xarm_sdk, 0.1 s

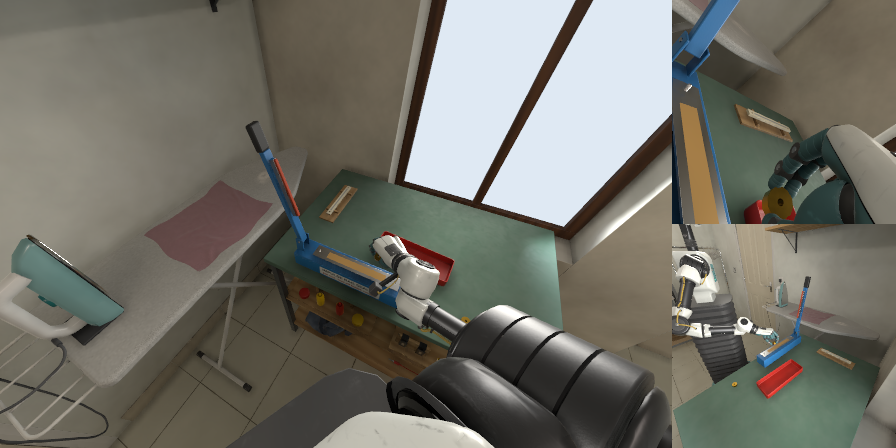R 383 -414 148, 36 -21 -91, 92 -11 38, 19, tips 15 29 124, 24 63 125, 6 64 125, -10 43 56, -22 42 51. Base. Head -33 46. Camera 57 -48 792, 58 -37 -72, -54 -84 0
arm.set_servo_cartesian([383.0, -414.3, 148.5, 157.1, 9.1, 79.5])
arm.set_gripper_position(169)
arm.move_thumb(15.4, 29.2, 124.0)
arm.move_index(24.1, 62.6, 125.1)
arm.move_middle(6.2, 63.9, 125.0)
arm.move_ring(-10.0, 43.1, 55.8)
arm.move_little(-21.8, 41.5, 50.9)
base.move(0.0, 0.0, 0.0)
head.move(-32.6, 46.3)

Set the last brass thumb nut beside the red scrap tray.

arm.set_servo_cartesian([343.7, -445.4, 135.3, 156.7, 6.0, 65.5])
arm.set_gripper_position(38)
arm.move_thumb(16.0, 45.0, 119.3)
arm.move_index(22.9, 55.4, 123.0)
arm.move_middle(5.6, 56.2, 122.2)
arm.move_ring(-10.1, 43.4, 55.6)
arm.move_little(-21.5, 41.5, 50.9)
